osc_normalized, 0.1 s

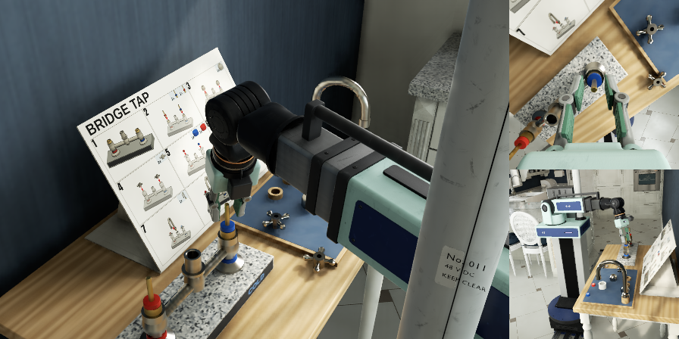R 259 559 154, 21 25 -95, 77 -64 0, 30. Camera -357 144 724, 72 42 -55, 51 -86 0

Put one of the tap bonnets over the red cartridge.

[-0.002, -0.002, 0.106, -0.014, 0.024, -0.014, 0.38]
